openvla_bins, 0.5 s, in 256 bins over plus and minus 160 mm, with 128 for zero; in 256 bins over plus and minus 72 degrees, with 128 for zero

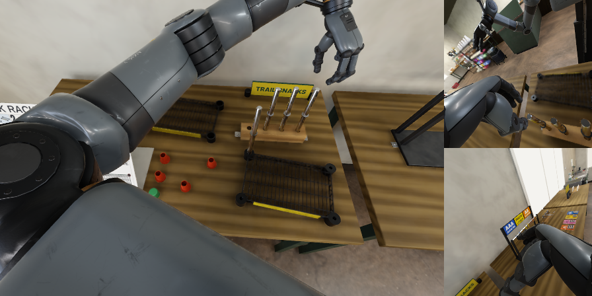R 501 9 269, -26 -40 88, 95 -26 16, 96, tips 17 -13 122, 29 106 123, 6 107 125, -18 107 121. L 273 -198 527, -1 52 86, -55 -71 43, 32, tips 17 -23 123, 26 -71 125, 6 -71 124, -13 -40 67. Base. Camera 644, 0 -53 -85

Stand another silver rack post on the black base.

128 128 128 128 128 128 255 128 128 128 128 128 128 128 128 128 128 128 128 128 141 147 128 128 128 85 128 128 128 128 128 128 128 128 128 128 128 128 128 128 128
